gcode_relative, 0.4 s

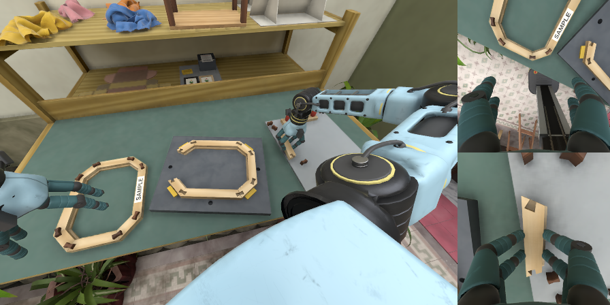R 317 -540 898, 0 0 -100, -49 -87 0, 24, tips 19 -20 130, 19 20 130, -19 20 130, -19 -20 130. L 384 145 1107, 0 0 -100, 0 -100 0, 112, tips 19 66 131, 19 -66 131, -19 -66 131, -19 66 131. Base. Head -39 52. Camera 112 -49 1432, 48 -39 -79, -62 -78 0

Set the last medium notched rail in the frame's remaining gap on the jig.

T1 G91 G1 X21.6 Y45.8 Z57.6 A0.0 B0.1 C-1.1 S9.2
